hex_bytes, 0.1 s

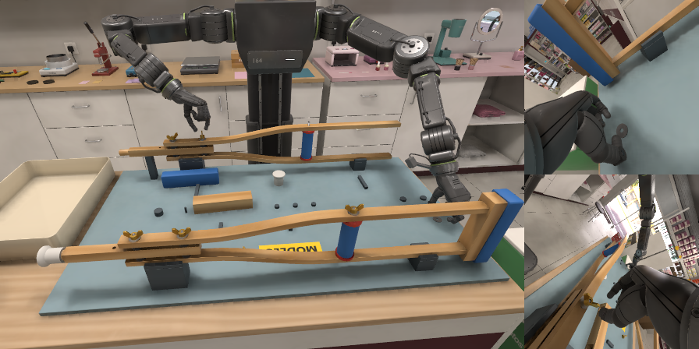R -188 360 798, 14 95 -29, 99 -11 10, 10, tips 13 24 104, 13 55 105, 6 36 62, -8 34 55, -18 33 50. L 470 525 578, 0 100 0, -33 0 94, 19, tips 13 -17 91, 14 -61 92, 5 -37 62, -9 -34 55, -18 -33 50. Base. Camera 551, -1 55 83, 100 1 0

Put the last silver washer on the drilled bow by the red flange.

800800800800800800DF880080080080080080080080080080080080080080080080E812836800800800C1D800800800800800800800800800800800800800800800800800800
